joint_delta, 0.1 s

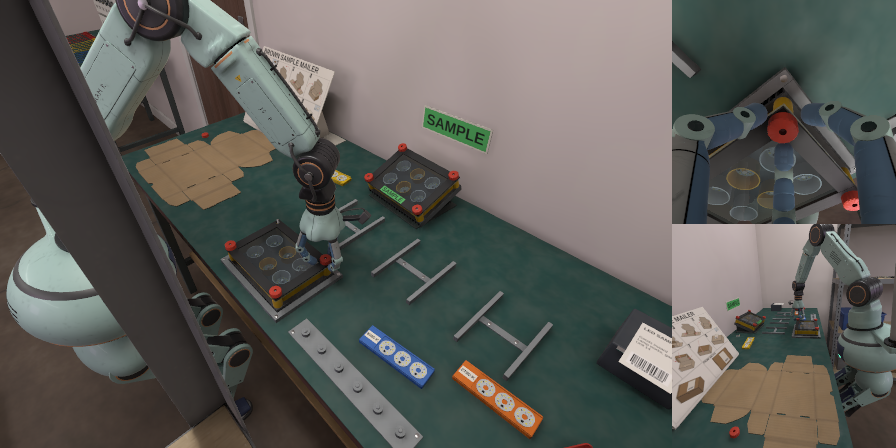R joints 47 31 109 13 34 101, 297 -353 67, 0 -1 -100, -93 -37 0, 35, tips 0 -25 147, 21 13 147, -24 14 146. Torso joints 227. Base. Camera -68 -844 694, 48 59 -65, 75 -66 -4

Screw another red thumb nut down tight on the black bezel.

R502501499505501219499t500499500i500499500m502499500 B500500500
